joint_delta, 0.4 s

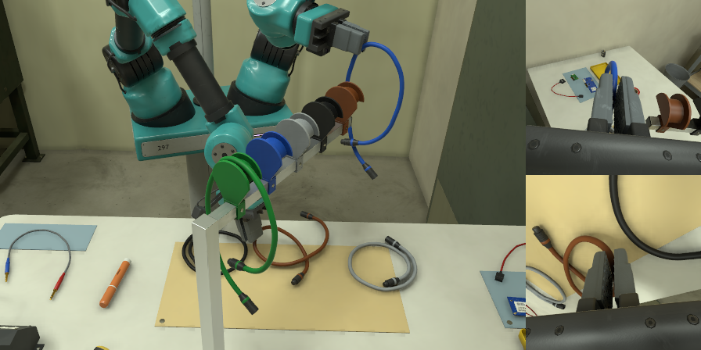R joints -17 48 110 -57 17 122, 663 -35 54, 27 17 -95, -76 -56 -32, 7. L joints -23 24 116 -117 76 130, 659 160 443, 80 59 -12, 60 -80 0, 7. Camera 1469 -240 758, -80 23 -56, 27 96 1

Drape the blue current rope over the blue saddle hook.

R500500500501500499493 L500500500500500500493
